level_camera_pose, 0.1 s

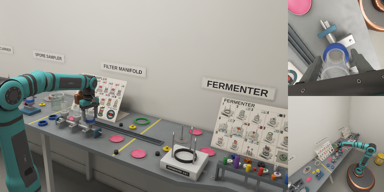R -310 631 1388, 0 100 0, -72 0 -70, 70. Base. Camera 745, 1 33 94, 100 -3 0
R422658597500600500428500430070 B500500500

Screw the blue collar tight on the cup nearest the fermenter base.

R422658597500600500484500401070
